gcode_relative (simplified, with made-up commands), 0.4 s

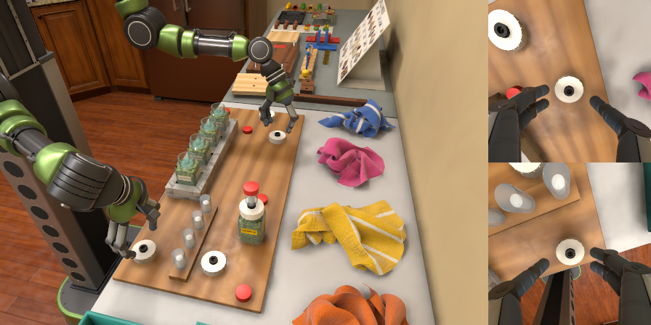R 385 -286 70, -1 0 -100, -26 -97 0, 60, tips 0 -39 145, 12 38 146, -12 38 146. L 599 226 69, -1 0 -100, 90 -43 -1, 60, tips 0 39 146, 12 -38 147, -12 -38 147. Base. Camera 740 -679 650, -21 75 -63, 97 25 -3

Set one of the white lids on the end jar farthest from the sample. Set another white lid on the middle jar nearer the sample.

T1 G91 G1 X-0.3 Y0.4 Z-12.5 A0.1 B-0.5 C0.0 S60.8
T2 G91 G1 X0.0 Y0.1 Z-12.6 A0.0 B-0.2 C0.0 S60.9
